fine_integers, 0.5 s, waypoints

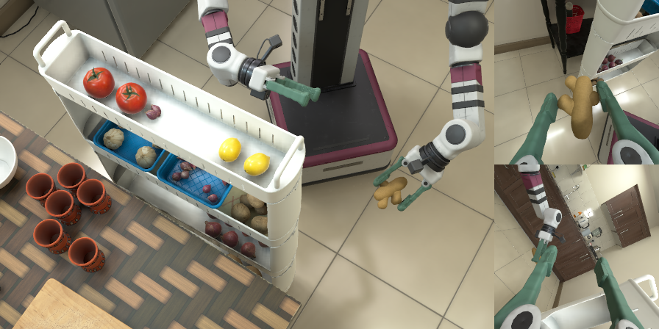R 352 -191 917, 64 76 3, 51 -46 73, 65. L 531 -23 706, 22 -68 -70, -80 -54 28, 65. Camera 986 -390 1985, -42 3 -90, 20 98 -5
35230,-19068,91700,-14335,-16209,-22294,6491,53139,-2273,70576,22357,-10331,7006,6451

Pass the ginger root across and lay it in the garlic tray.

38875,-16198,86281,-10116,-16291,-28326,6491,46385,-5168,81004,22156,-8191,583,5532
